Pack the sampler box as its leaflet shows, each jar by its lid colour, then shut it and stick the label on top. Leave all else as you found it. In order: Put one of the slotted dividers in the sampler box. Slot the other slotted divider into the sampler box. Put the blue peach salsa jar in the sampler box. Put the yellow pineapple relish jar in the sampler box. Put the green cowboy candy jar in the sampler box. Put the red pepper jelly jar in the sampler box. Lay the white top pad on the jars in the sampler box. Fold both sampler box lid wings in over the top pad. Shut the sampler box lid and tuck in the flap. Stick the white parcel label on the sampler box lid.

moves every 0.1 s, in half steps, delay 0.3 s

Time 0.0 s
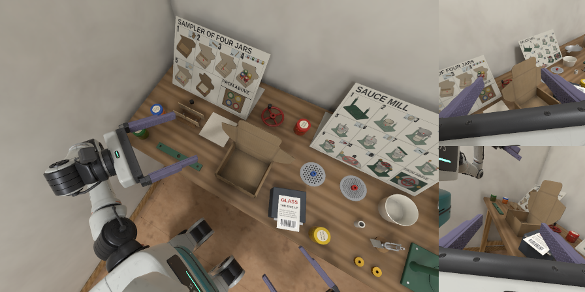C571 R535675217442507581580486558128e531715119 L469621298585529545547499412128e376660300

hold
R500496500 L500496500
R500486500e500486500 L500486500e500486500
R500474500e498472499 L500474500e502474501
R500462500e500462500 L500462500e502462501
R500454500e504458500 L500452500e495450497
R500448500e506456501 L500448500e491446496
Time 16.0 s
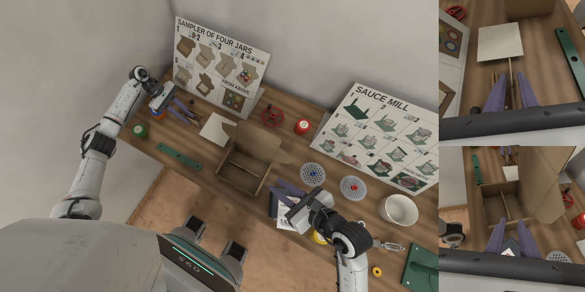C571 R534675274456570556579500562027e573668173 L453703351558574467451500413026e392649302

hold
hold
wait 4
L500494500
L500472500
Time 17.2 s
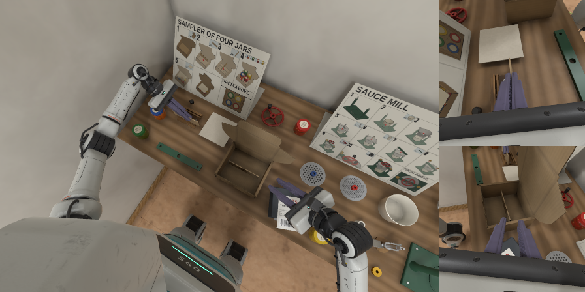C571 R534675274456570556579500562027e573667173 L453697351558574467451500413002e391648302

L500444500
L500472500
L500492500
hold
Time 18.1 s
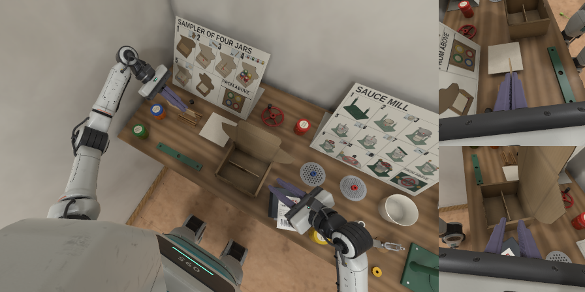C571 R534676274456570556579500562027e573668173 L453680351558574467451500413002e389643303

B452500500
B450500499
B457500499
B470500500
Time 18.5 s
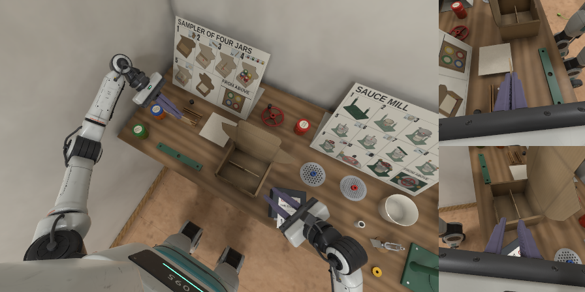C571 R527676261456570556579500562027e565668160 L446680338558574467450500413002e382643291

B487500500
hold
hold
hold
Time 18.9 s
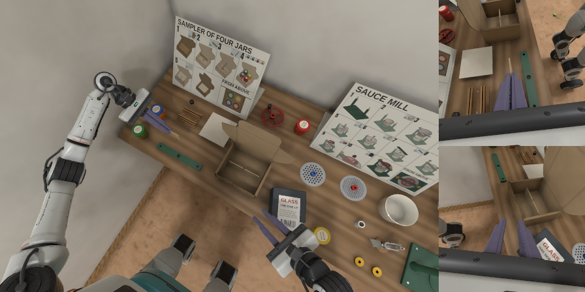C571 R519675249456570556579500562027e558668148 L438680326558574468451501413002e375643279

hold
hold
hold
R497496503498506508500 L510496492493496497500
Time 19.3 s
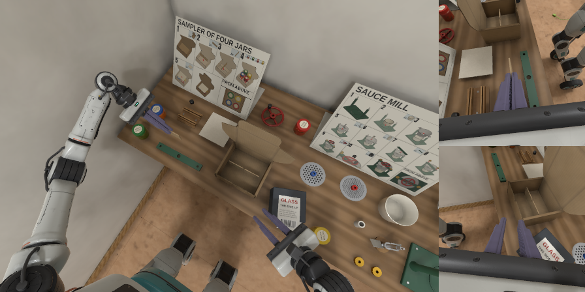C571 R520676250456570556579500562027e559668149 L439680327558574467450500413002e375643279

R493492506497512516500 L519490482483492494500
R489488510494518523500 L529488476476488491500
R486486511494520528500 L534486474470484488500
R486486511493522530500 L536484470468484487500
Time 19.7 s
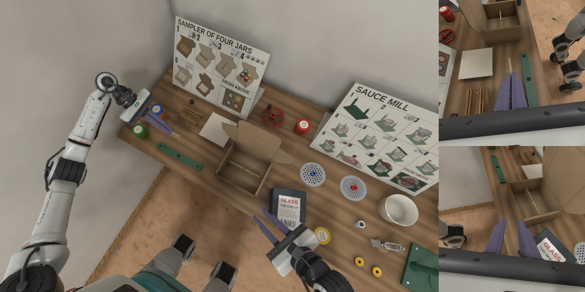C571 R519675250455569557581505558027e558668148 L441679325561571465453496412002e376644279

R486486511493522530500 L536482470467484489500
R485484513495522531500 L538482471467484489500
R486484511495522531500 L537482473468484487500
R486484511493522530500 L535484472468484487500
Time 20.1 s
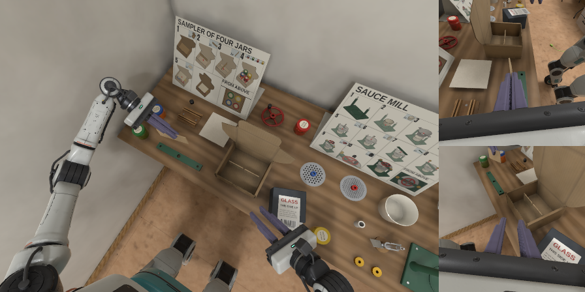C571 R516672253450561561586526544027e554672149 L449676319571557458463479410002e377648277

R488484512493522530500 L535484472468482487500
R488484512493522530500 L537482473467484487500
R488486512493524530500 L536482475467484487500
R488486512493524530500 L536484475468484487500
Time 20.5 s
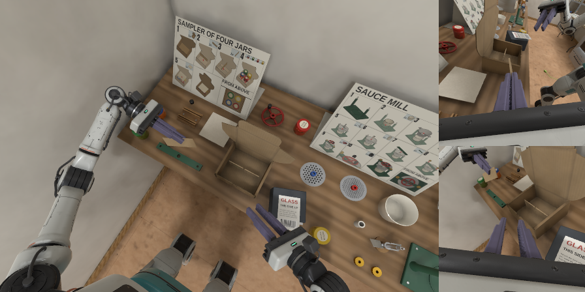C571 R513668255447553567583548528027e550675148 L457672313581539456472461413002e375654273

R488484512495522531500e464522501 L534484474468484487500
R488484512495522529500 L533484476467484489500
R490486513494522528500 L535486477467484489500
R490486513493522530500 L535488477468484487500
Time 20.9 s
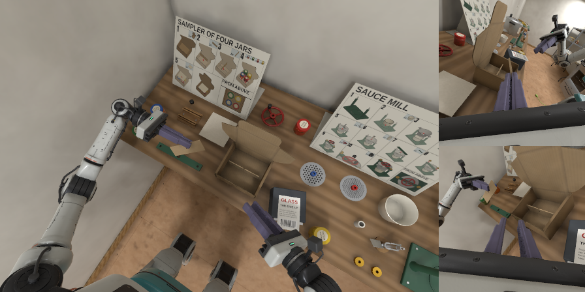C571 R511665258448545573573567511027e543680148 L464669307589521459477442422002e374662267

R490486513493522530500 L534488478468482487500e500542453
R488486512493522530500 L532490478468482487500
R490486511494520528500 L532492478468484487500
R493490510496516522500 L534492478468484487500
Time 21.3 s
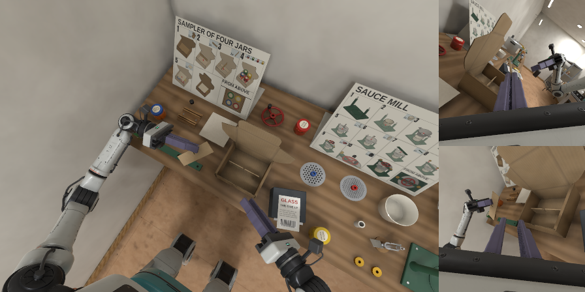C571 R508662261452538579557582496027e536684149 L472666303594504467481427435002e373669259

R495492506497512516500 L534494478469484490500
R497496503498508508500 L532496478467484489500
L532496479468484487500
R500500500500500500500 L532498479468484487500
